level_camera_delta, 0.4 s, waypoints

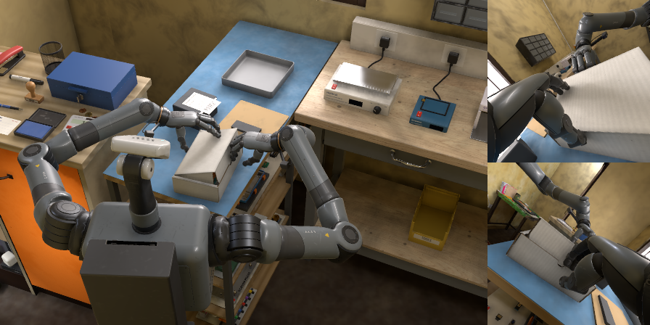R -35 1324 1386, -46 88 15, -84 -48 26, 23, tips 17 27 123, 25 67 125, 6 66 124, -14 68 121. L -162 1311 1461, 45 89 -5, -88 43 -18, 96, tips 18 9 121, 29 -106 123, 6 -108 124, -18 -107 121. Base. Camera 2282, -1 69 72, 100 2 0

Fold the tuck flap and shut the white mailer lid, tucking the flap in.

R520490495500500499502t500500500i500500500m500503501r500501499 L504512498506500524499t500500501i500500500m500503501r500500500 B500500500
